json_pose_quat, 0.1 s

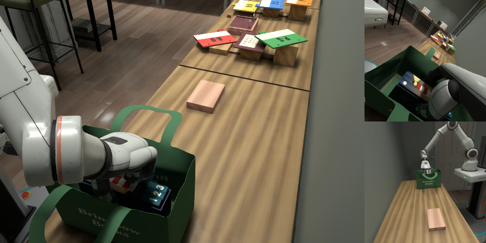R 517 -127 114, -1 0 -100, 17 99 0, 49, tips 22 32 176, 34 102 178, 9 103 178, -14 61 79, -31 59 72. Base. Camera 728 -477 631, -16 75 -65, 98 21 0
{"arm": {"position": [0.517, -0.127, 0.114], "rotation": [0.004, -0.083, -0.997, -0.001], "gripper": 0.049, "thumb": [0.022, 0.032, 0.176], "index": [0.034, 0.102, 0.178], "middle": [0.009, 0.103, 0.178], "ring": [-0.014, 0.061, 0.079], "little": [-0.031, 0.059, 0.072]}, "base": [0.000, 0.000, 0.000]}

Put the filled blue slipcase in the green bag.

{"arm": {"position": [0.517, -0.127, 0.106], "rotation": [0.000, -0.083, -0.997, 0.000], "gripper": 0.034, "thumb": [0.025, 0.069, 0.166], "index": [0.032, 0.083, 0.174], "middle": [0.008, 0.083, 0.172], "ring": [-0.015, 0.062, 0.079]}}
